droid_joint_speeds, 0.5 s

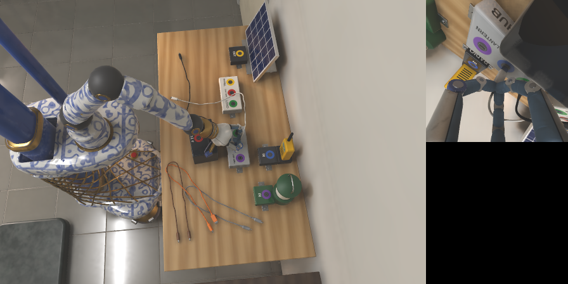R joints 19 32 7 113 143 10 103, 646 -96 877, 69 -1 -72, -13 98 -14, 0, tips 0 -9 134, 4 3 132, -6 8 133. Torso joints 476. Base. Camera 519 -564 2034, 2 38 -93, 100 -10 -2

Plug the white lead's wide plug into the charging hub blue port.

[0.00, 0.01, 0.00, -0.01, 0.00, 0.00, 0.00, 0.96, 0.000, 0.008, -0.007, -0.008, -0.005, -0.010, 0.008, -0.003, -0.010, -0.001, 0.000, 0.000, 0.000]
